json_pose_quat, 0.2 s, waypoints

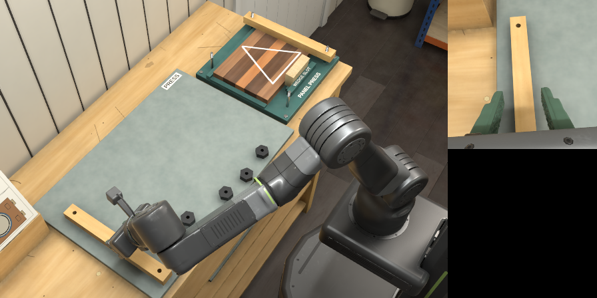R 481 533 97, 58 0 -81, 1 -100 0, 46. Base. Camera -26 854 1175, 34 -48 -81, -82 -58 0
{"arm": {"position": [0.481, 0.533, 0.097], "rotation": [0.000, -0.952, -0.006, -0.306], "gripper": 0.046}, "base": [0.000, 0.000, 0.000]}

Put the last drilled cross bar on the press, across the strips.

{"arm": {"position": [0.485, 0.533, 0.093], "rotation": [0.002, -0.950, -0.005, -0.312]}}
